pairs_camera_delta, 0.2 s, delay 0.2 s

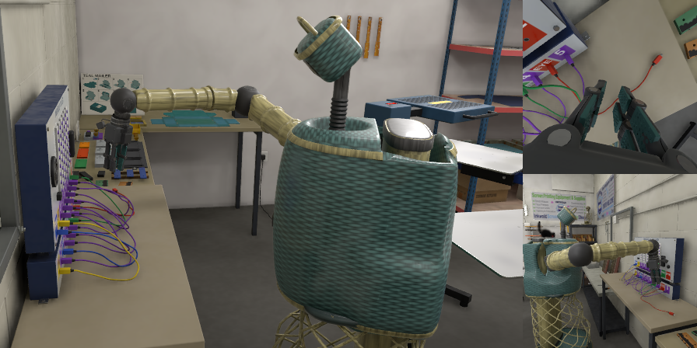R -516 -33 1819, -22 93 30, 53 -15 84, 24. Base. Camera 694, 5 -95 -30

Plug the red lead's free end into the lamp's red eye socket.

position x=-16 y=+34 z=+104 rotation rx=+1.3 ry=+14.9 rz=+2.2 grip=-1
